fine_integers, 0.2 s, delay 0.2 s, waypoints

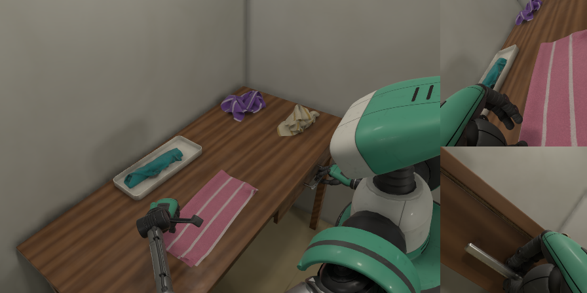R 327 -481 689, 72 -5 -69, 69 -4 73, 0, tips 15 41 124, 24 54 126, 6 52 124, -10 43 56, -22 42 51. L 566 138 887, 11 -14 -98, -56 81 -18, 22, tips 15 -28 124, 24 -66 125, 6 -66 126, -10 -40 66, -21 -39 60. Base. Camera 50 593 1708, 46 -63 -62, -83 -56 -4
32718,-48070,68944,17888,16803,7211,0,1511,4068,12393,2415,5399,12576,618,5162,12402,-991,4295,5568,-2186,4210,5077,56648,13786,88670,-9098,29268,-2619,2229,1525,-2830,12438,2358,-6562,12541,633,-6555,12552,-982,-4024,6612,-2092,-3899,5983,0,0,0

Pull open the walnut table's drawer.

30585,-47897,69187,17866,16864,7138,0,2113,7993,10120,1774,3185,11504,482,3629,11462,-1002,4325,5554,-2149,4211,5064,56584,13848,88725,-9219,29223,-2689,2235,1517,-2785,12481,2345,-6630,12550,645,-6586,12601,-990,-4069,6597,-2077,-3958,5933,-9,-87,-8
